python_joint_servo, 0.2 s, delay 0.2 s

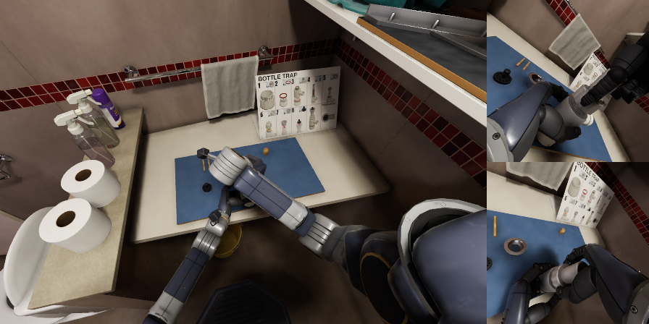R joints 11 28 -52 102 -16 -115 73, 452 -120 961, -3 -2 -100, 73 -69 -1, 44, tips 15 15 124, 24 74 125, 7 74 125, -10 43 56, -22 42 51. L joints 20 -2 -55 73 -13 12 96, 453 -123 897, 25 -96 -14, -97 -25 1, 51, tips 16 -10 124, 24 -76 125, 6 -76 125, -10 -43 56, -22 -42 51. Torso joints 665. Base. Head -14 52. Camera 106 -19 1519, 60 -15 -79, -24 -97 0
right.servo_j([0.190, 0.484, -0.901, 1.782, -0.284, -2.009, 1.276])
right.gripper.move(0.044)
right.move_thumb(0.015, 0.015, 0.124)
right.move_index(0.024, 0.074, 0.125)
right.move_middle(0.007, 0.074, 0.125)
right.move_ring(-0.010, 0.043, 0.056)
right.move_little(-0.022, 0.042, 0.051)
left.servo_j([0.356, -0.041, -0.968, 1.276, -0.231, 0.212, 1.680])
left.gripper.move(0.051)
left.move_thumb(0.016, -0.010, 0.124)
left.move_index(0.024, -0.076, 0.125)
left.move_middle(0.006, -0.076, 0.125)
left.move_ring(-0.010, -0.043, 0.056)
left.move_little(-0.022, -0.042, 0.051)
torso.move(0.665)
base.move(0.000, 0.000, 0.000)
head.move(-0.246, 0.908)

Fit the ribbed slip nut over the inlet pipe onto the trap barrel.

right.servo_j([0.079, 0.430, -0.745, 1.774, -0.377, -2.000, 1.229])
right.gripper.move(0.029)
right.move_thumb(0.021, 0.052, 0.114)
right.move_index(0.022, 0.055, 0.121)
right.move_middle(0.006, 0.056, 0.119)
right.move_ring(-0.011, 0.042, 0.056)
left.servo_j([0.357, -0.043, -0.971, 1.276, -0.229, 0.211, 1.672])
left.gripper.move(0.036)
left.move_thumb(0.016, -0.048, 0.115)
left.move_index(0.022, -0.057, 0.121)
left.move_middle(0.005, -0.059, 0.119)
left.move_ring(-0.010, -0.043, 0.055)
head.move(-0.243, 0.908)
